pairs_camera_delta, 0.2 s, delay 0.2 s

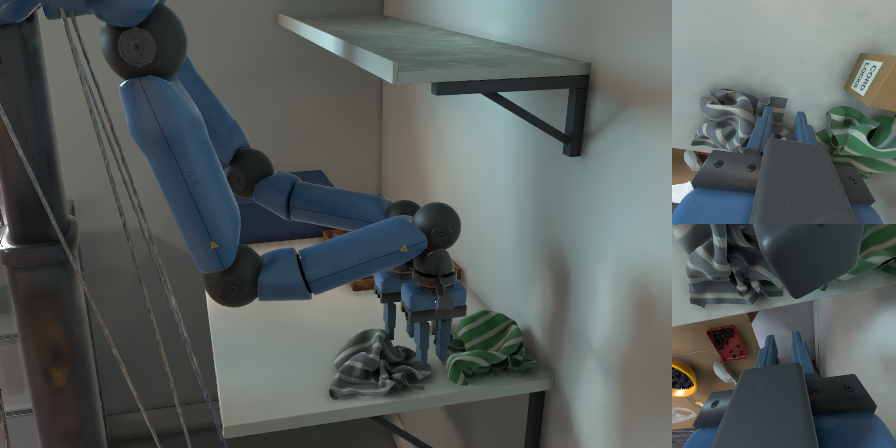R 158 213 1157, 2 94 35, 97 -9 21, 23. L 123 203 1339, 0 94 35, 97 -8 21, 32. Base. Camera 709, -1 -94 -35

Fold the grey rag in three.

R: position x=+0 y=+1 z=-1 rotation rx=+0.0 ry=+0.1 rz=-0.1 | L: position x=+1 y=+24 z=+9 rotation rx=-0.2 ry=+0.0 rz=+0.0 | base forward=+0 left=+0 turn_left=+0.0
